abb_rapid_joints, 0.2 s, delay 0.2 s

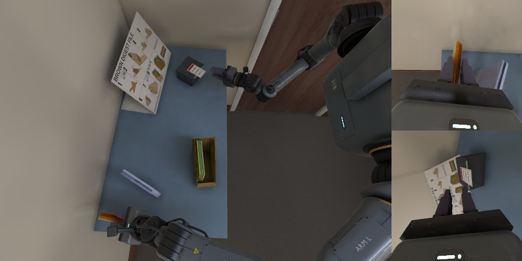R joints -12 27 -37 114 71 -30 -84, 450 -334 964, 82 -49 -30, -26 16 -95, 26. L joints 90 46 -110 68 -24 -6 -75, 769 368 1070, 75 -11 -66, -14 -99 0, 22. Torso joints 518. Base. Camera 529 342 1828, 0 -38 -93, -100 -5 2
T_ROB_R: MoveAbsJ [-12.1,26.7,-36.9,114.5,70.9,-29.7,-83.8], vmax, fine, tool0;
T_ROB_R: g_MoveTo 25.9;
T_ROB_L: MoveAbsJ [89.8,46.2,-110.5,67.9,-23.6,-6.1,-74.6], vmax, fine, tool0;
T_ROB_L: g_MoveTo 21.5;
Set_torso [518.3];
Set_base [0.0,0.0,0.0];

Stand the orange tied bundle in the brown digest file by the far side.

T_ROB_R: MoveAbsJ [-12.0,26.7,-36.9,114.4,70.9,-29.7,-83.8], vmax, fine, tool0;
T_ROB_L: MoveAbsJ [97.0,61.6,-113.6,87.8,-23.5,-0.6,-84.2], vmax, fine, tool0;
T_ROB_L: g_MoveTo 0.0;
